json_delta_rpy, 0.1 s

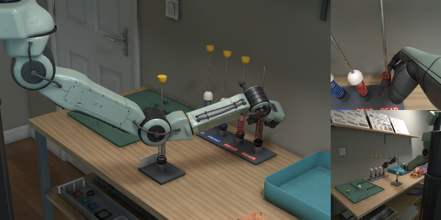R 797 347 133, -22 58 -79, 93 37 1, 11, tips 23 35 128, 24 76 131, 8 54 76, -13 52 67. Base. Camera 432 -1399 947, 1 92 -40, 100 -1 1

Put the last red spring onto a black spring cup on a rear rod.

{"arm": {"position": {"x": 0.1, "y": 0.0, "z": -3.4}, "grip": 0.00}}
